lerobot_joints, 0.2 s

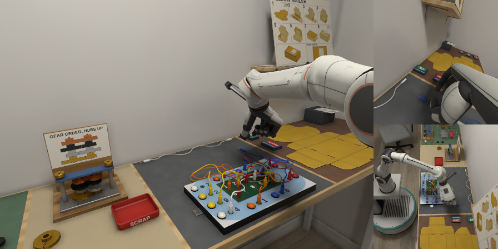R joints 19 18 82 -49 57 70, 714 -306 77, 35 4 -94, 13 -99 1, 9, tips 24 45 154, 25 88 157, 9 62 105, -14 57 94, -30 55 85. Torso joints 296. Base. Camera 90 313 419, 84 -44 -31, -48 -88 -3
{"j1.pos": 19.5, "j2.pos": 18.1, "j3.pos": 82.4, "j4.pos": -48.5, "j5.pos": 57.5, "j6.pos": 69.8, "grip.pos": 6, "thumb_x.pos": 24.5, "thumb_y.pos": 45.2, "thumb_z.pos": 154.4, "index_x.pos": 25.1, "index_y.pos": 88.3, "index_z.pos": 156.6, "middle_x.pos": 9.2, "middle_y.pos": 61.9, "middle_z.pos": 105.2, "ring_x.pos": -14.3, "ring_y.pos": 57.4, "ring_z.pos": 93.5, "little_x.pos": -30.1, "little_y.pos": 55.2, "little_z.pos": 84.8, "t1.pos": 295.7, "forward.pos": 0.0, "left.pos": 0.0, "turn_left.pos": 0.0}

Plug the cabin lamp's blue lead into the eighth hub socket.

{"j1.pos": 20.9, "j2.pos": 17.0, "j3.pos": 90.3, "j4.pos": -48.5, "j5.pos": 42.4, "j6.pos": 86.0, "grip.pos": 6, "thumb_x.pos": 24.4, "thumb_y.pos": 45.5, "thumb_z.pos": 154.4, "index_x.pos": 25.0, "index_y.pos": 87.9, "index_z.pos": 156.6, "middle_x.pos": 9.2, "middle_y.pos": 61.7, "middle_z.pos": 105.0, "ring_x.pos": -14.4, "ring_y.pos": 57.5, "ring_z.pos": 93.4, "little_x.pos": -29.6, "little_y.pos": 55.2, "little_z.pos": 84.9, "t1.pos": 295.8, "forward.pos": -0.1, "left.pos": 0.1, "turn_left.pos": 0.0}
